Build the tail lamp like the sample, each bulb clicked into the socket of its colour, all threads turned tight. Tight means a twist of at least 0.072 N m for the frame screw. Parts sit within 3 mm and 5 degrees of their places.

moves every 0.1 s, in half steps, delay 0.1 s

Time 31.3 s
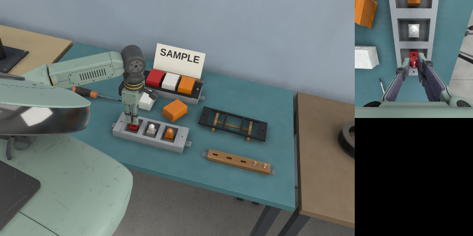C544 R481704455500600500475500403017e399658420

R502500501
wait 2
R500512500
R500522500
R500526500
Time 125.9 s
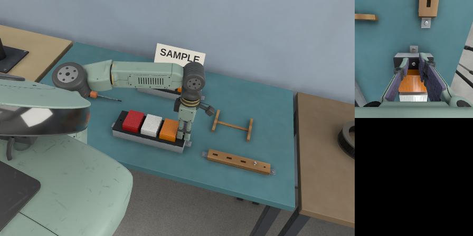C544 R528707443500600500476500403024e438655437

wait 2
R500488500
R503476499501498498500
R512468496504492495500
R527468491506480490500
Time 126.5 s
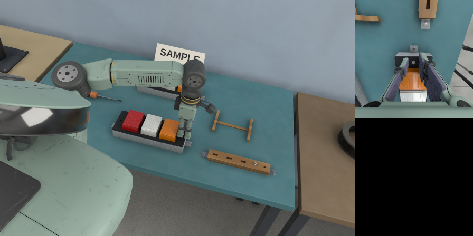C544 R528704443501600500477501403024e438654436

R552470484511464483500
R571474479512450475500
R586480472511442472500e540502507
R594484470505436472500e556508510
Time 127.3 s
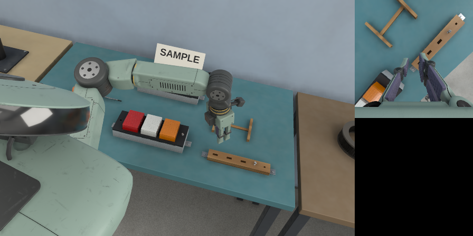C544 R559696433521596517551504414024e455649436

R598508466478430500500e621508483
R592510468478432506500e621500471
R585514469478436513500
R576520472478442517500
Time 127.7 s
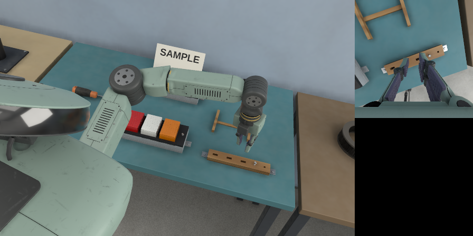C544 R579698426512599510586494449024e479651433

R556526479483458515500
R536528484489472511500
R517528494493486506500
R507524498
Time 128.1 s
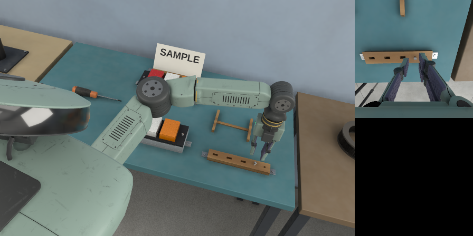C544 R590703422500600501597500475024e499654426

hold
R498506499
hold
R500500500
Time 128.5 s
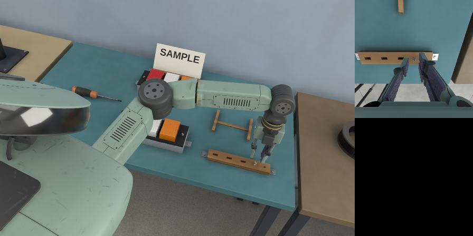C544 R590706422500600500597500476024e500656426

R500502500
R500512500
R500524500
R500532500
R500530500
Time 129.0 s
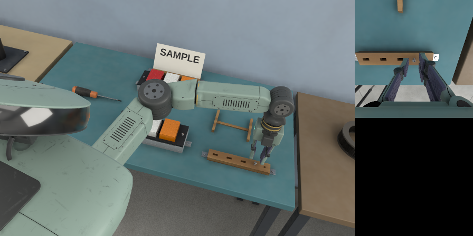C544 R590708422500600500597500476024e500657426

R500518500
hold
hold
R500500500
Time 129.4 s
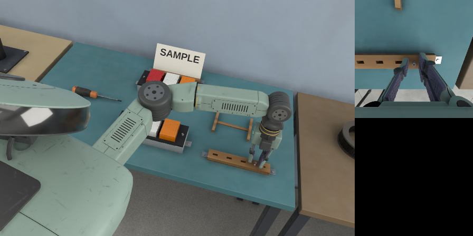C544 R590712422500600500597500476024e500658427

R500500500500500500483
hold
hold
hold
hold
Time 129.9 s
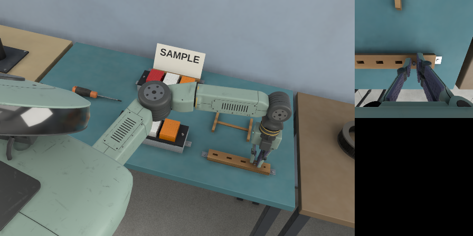C544 R590712422500600500597500476009e500658427

hold
R500500500500500500497
R500494500
R500484500
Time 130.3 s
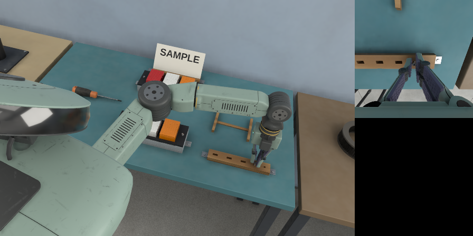C544 R590712422500600500597500476008e500658427

R500474500
R497466501
R483456506503494497500
R463446511509484493500
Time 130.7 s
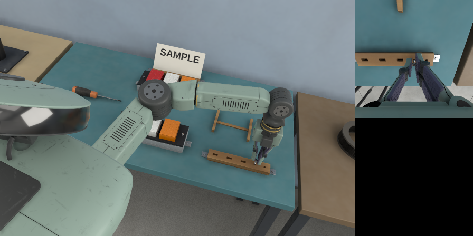C544 R590708422500600500597500476008e500656426

R431446522514474486500
R404452531516464481500e376460537
R386462537514458480500e361490542
R377468539513454479500e356498533
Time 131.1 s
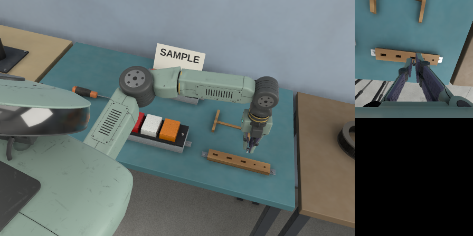C544 R577697426508599509599492492008e483648431

R377474539508456480500e355494518
R372478540506454481500e350490503
R372482540500454483500e355496492
R375486539497454486500e365504483
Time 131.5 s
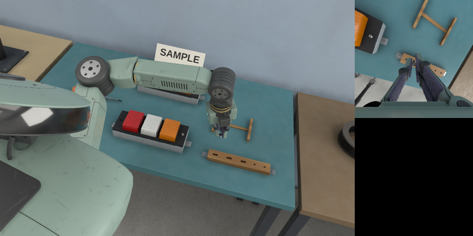C544 R552691434519596521595477522008e452647435

R372488540494454487500e368512475
R373492538491456490500
R373496538486454492500
R372498540483454495500
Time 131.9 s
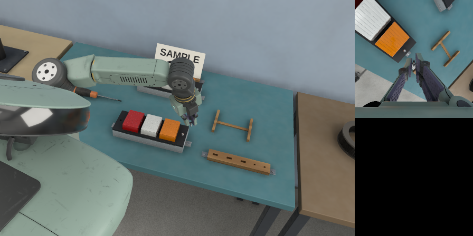C544 R526689441521595525580469551008e424649431

R370500539481454499500
R370504539480454503500
R370508539476454506500e428502448
R369514536475454509500
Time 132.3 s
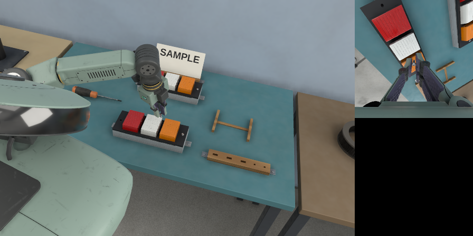C544 R500689449516597519558475577008e404652421

R376522535475456514500
R391530530477460515500
R420538522481470514500
R449542514487480510500
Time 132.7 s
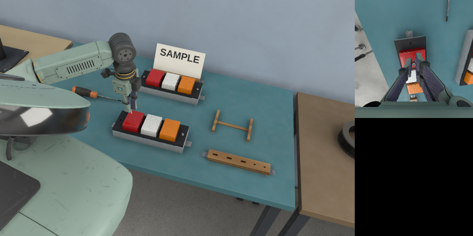C544 R475693456505600506533493594008e394652412

R475538509493490506500
R492528503
R500514500
hold
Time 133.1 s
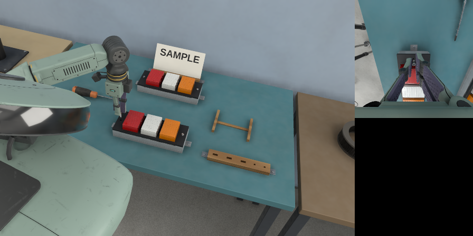C544 R468700458500600500524500597008e392654411

hold
R500500500
hold
R500504500
R500508500
R500512500
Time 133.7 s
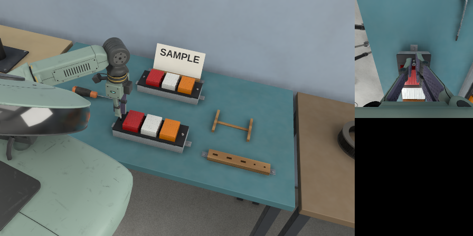C544 R468701458500600500524500597008e392655411

R500512500
R500512500
R500512500
R500512500
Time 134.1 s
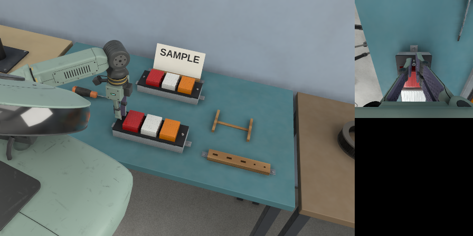C544 R468703458500600500524500597008e392656411

R502512501
R502512501
R500500500
hold
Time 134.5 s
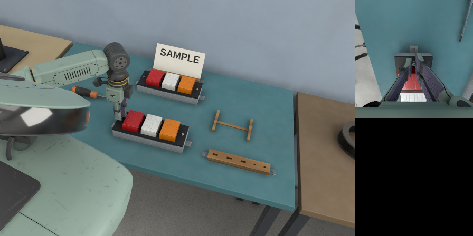C544 R468705458500600500524500597008e392656412

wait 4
R500502500
hold
hold
R501502498
hold
R502502501
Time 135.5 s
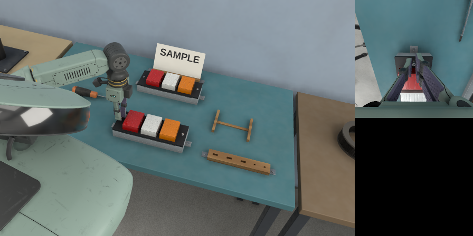C544 R468705458500600500524500597008e391656411

hold
R501500503
R499500502
hold
R497500501
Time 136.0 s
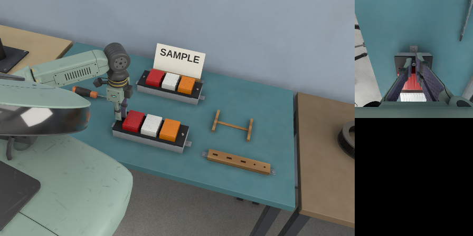C544 R468705458500600500524500597008e392656412

hold
R498500499
hold
hold
R500500500
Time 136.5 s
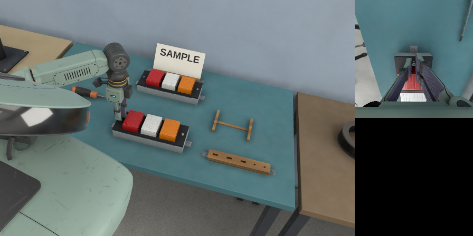C544 R468705458500600500524500597008e391656411

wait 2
R500502500
R500508500
R500512500
R500510500
hold
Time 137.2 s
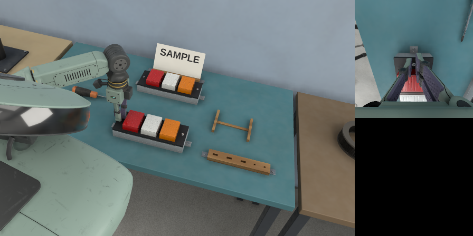C544 R468707458500600500524500597008e391657412

R500498500
hold
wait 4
R500498500500500500516
hold
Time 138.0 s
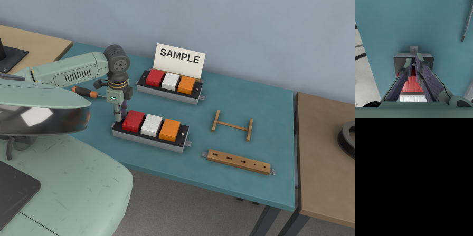C544 R468707458500600500524500597008e391657412

R500498500
hold
hold
hold
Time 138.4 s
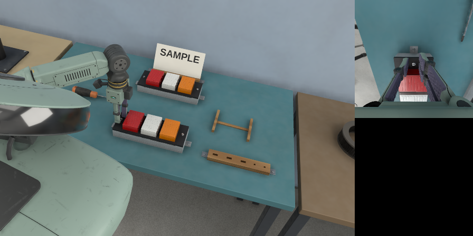C544 R468707458500600500524500597024e391657412

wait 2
R500488500502500501524
R499476502502502501500
R491470507504514501500
R484470513507528503500
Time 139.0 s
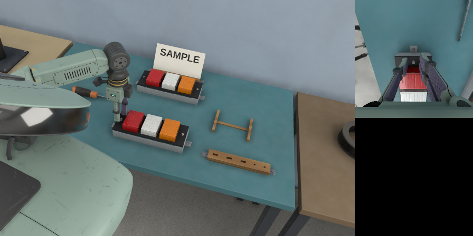C544 R468704458500600501525499597031e392656411

R471474523515544506500
R463478533518560509500
R457484537519568512500
R457486537516570513500
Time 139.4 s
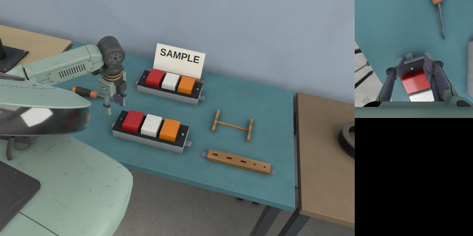C544 R462699464497599511557492582048e390655409

R456490536514572514500
R456492536511572515500
R455494538511574515500
R457496539509574516500
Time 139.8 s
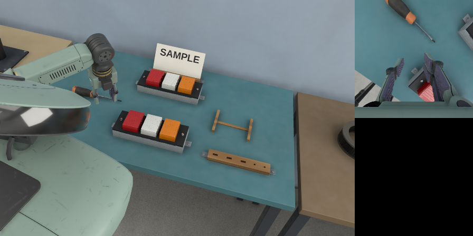C544 R453697471496597522590493543048e385658405

R455496538505574515500
R457498537502574516500
R457498537501574513500
R456500536501574513500
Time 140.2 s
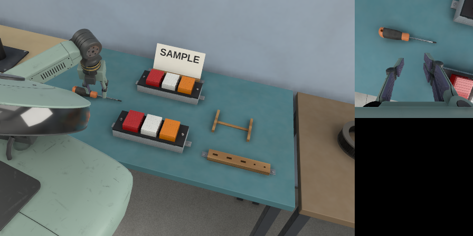C544 R444696479499596527600503492048e382662402

R456500536500574511500
R458502535496574509500e501526509
R457502537495576507500
R460504536497574503500
